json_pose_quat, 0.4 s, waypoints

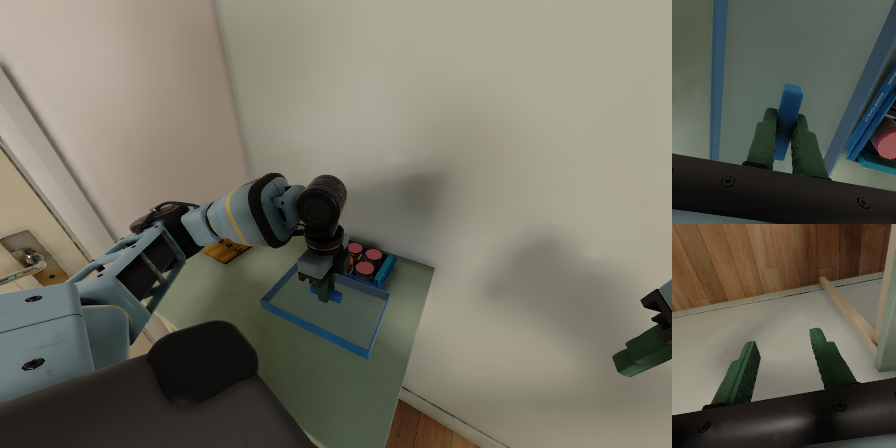R 496 -128 542, 14 4 -99, -24 97 0, 50. L 409 285 434, -1 -1 -100, 97 25 -1, 15. Base. Head 41 32. Camera 181 59 802, 64 56 -53, 66 -75 0
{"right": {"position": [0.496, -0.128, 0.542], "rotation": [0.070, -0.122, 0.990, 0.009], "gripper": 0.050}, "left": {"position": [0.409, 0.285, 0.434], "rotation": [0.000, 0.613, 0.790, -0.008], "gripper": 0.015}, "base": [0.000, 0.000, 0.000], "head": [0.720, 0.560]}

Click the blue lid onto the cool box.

{"left": {"position": [0.558, 0.348, 0.431], "rotation": [0.000, 0.641, 0.768, -0.003], "gripper": 0.000}, "head": [0.721, 0.560]}
